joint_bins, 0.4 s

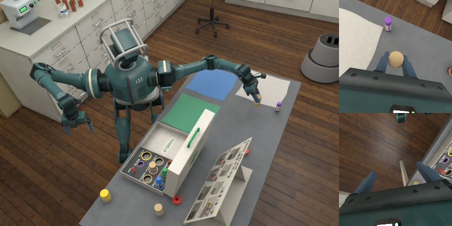R joints -24 138 41 103 -47 87 -142, 406 -255 229, 0 0 -100, 0 100 0, 110. L joints 108 118 -84 96 -116 89 37, 220 737 126, 22 46 -86, 90 -43 0, 36. Torso joints 254. Base. Camera 1366 211 1343, -67 0 -74, 8 99 -8

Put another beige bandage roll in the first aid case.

128 128 128 128 128 129 128 255 127 136 138 186 148 144 139 72 127 128 128 128
